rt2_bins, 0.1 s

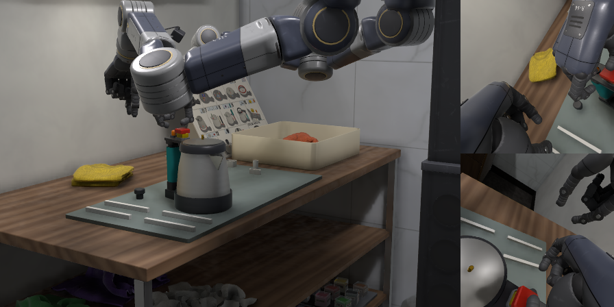R 564 31 194, 0 0 -100, 28 96 0, 21, tips 16 22 107, 17 72 108, 6 43 74, -10 41 66, -21 39 60. L 590 154 252, -1 0 -100, -84 54 1, 13, tips 15 -27 125, 15 -67 126, 6 -43 74, -10 -41 65, -22 -39 60. Base. Camera -445 1311 456, 54 -82 -20, -83 -55 -1

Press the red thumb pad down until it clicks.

0 128 128 128 128 128 128 199 128 128 128 128 128 128 128 128 128 128 128 128 128 128 128 128 128 128 128 128 128 219 128 128 128 128 128 128 128 128 128 128 128 128 128 128 128 128 128 128
